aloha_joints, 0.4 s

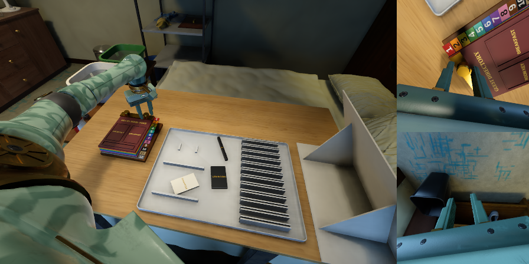R joints -21 18 -14 46 128 27 -72, 23 -442 456, 10 -41 -91, 79 59 -18, 30. L joints 44 62 -30 61 99 -107 95, 456 599 857, -1 0 -100, -96 29 1, 34. Torso joints 324. Base. Head 39 46. Camera 134 51 1361, 54 44 -72, 63 -78 0
[0.766, 1.077, -0.516, 1.068, 1.735, -1.865, 1.652, 0.31, -0.368, 0.316, -0.247, 0.808, 2.236, 0.476, -1.257, 0.27, 0.324, 0.000, 0.000, 0.000, 0.681, 0.802]

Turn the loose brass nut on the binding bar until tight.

[0.781, 1.092, -0.559, 1.066, 1.751, -1.838, 2.497, 0.31, -0.368, 0.316, -0.247, 0.808, 2.237, 0.477, -1.258, 0.27, 0.324, 0.000, 0.000, 0.000, 0.679, 0.803]
